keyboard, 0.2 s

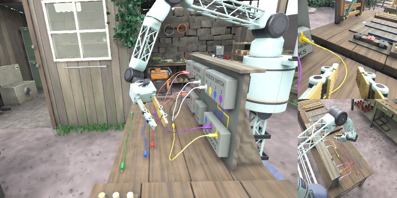R 31 346 700, 37 49 -79, -91 0 -42, 44. Camera 494, -1 32 95, 100 4 0

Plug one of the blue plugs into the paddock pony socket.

> a24 f14 w1 e11
